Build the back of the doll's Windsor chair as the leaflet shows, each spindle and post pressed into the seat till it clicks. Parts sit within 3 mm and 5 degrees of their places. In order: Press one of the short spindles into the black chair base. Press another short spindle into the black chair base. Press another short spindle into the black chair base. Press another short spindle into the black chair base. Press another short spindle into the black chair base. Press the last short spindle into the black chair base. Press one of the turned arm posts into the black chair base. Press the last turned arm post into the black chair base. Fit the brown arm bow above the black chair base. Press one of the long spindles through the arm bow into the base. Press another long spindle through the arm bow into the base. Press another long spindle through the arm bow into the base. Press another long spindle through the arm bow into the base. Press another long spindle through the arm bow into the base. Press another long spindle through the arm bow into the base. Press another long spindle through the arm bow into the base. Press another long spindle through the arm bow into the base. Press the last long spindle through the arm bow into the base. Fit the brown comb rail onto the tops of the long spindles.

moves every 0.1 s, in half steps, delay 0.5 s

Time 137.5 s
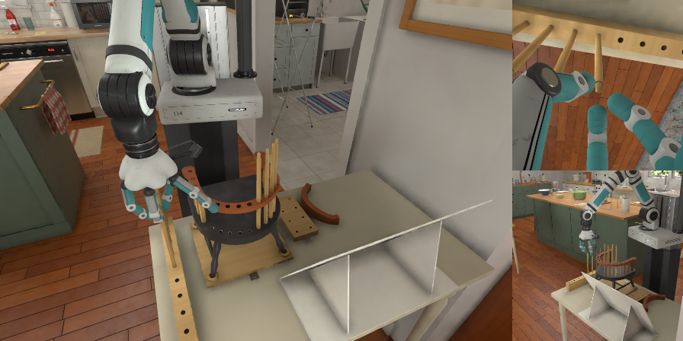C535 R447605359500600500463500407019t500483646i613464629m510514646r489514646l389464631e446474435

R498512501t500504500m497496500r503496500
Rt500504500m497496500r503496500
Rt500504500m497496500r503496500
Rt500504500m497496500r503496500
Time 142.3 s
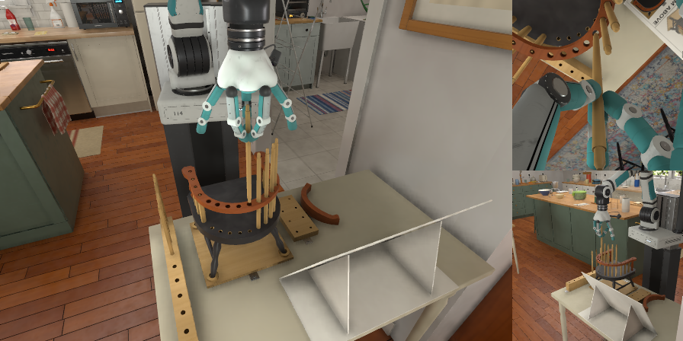C535 R495563369500600496509496401003t500491645i590471645m506508646r495508646l411471645e455466459

R499514502
R498514501
R496524501
R498534501
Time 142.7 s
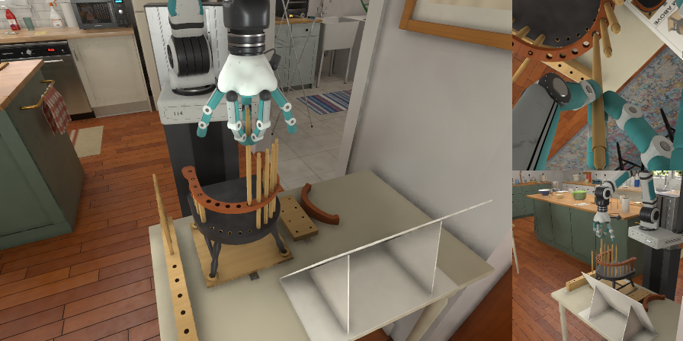C535 R495564369500600496509496401003t500491645i590471645m506508646r495508646l411471645e455466459

R498546501
R498552501
R497550503
R497546503
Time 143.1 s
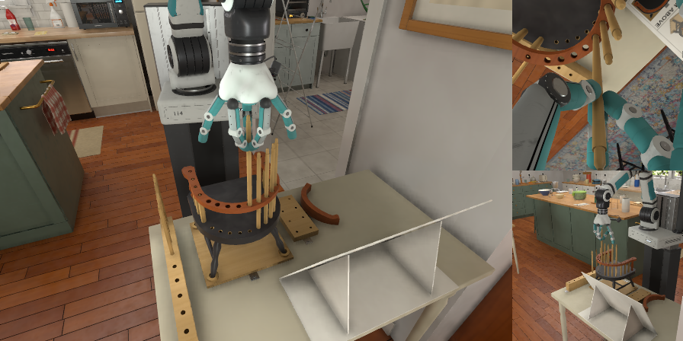C535 R495567369500600496509496401003t500491645i590471645m506508646r495508646l411471645e456466458

R498536501
R498530501
R498524501
R497522503t500524482
